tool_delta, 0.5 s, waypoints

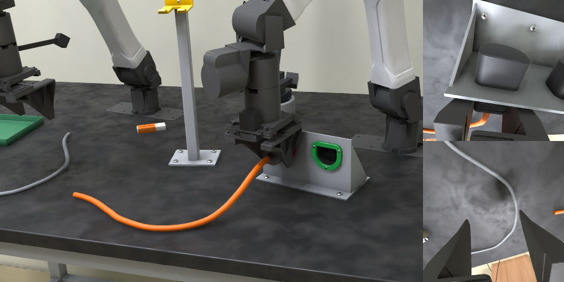R -360 388 1169, 4 100 2, 85 -2 -52, 75. L 83 456 1029, 0 100 -1, 82 0 -57, 37. Camera 503, -3 37 93, 100 7 0

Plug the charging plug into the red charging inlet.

R500500500 L501500498500501500538
